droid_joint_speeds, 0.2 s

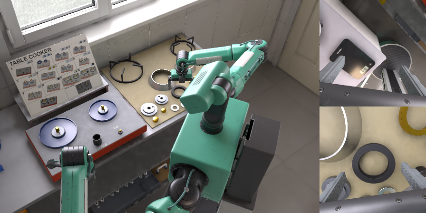R joints 101 107 -121 120 -103 74 -99, 324 -558 57, 0 1 -100, -91 -42 -1, 110. L joints 101 70 -77 130 -72 105 -117, 406 310 322, 0 0 -100, 0 -100 0, 110. Torso joints 618. Base. Camera -18 764 1428, 22 -63 -75, -93 -36 3

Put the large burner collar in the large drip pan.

[-0.08, -0.06, -0.11, -0.07, -0.10, -0.19, 0.03, 0.00, 0.00, 0.00, 0.00, 0.00, 0.00, 0.00, 0.00, 0.00, 0.000, 0.000, 0.000, 0.00]
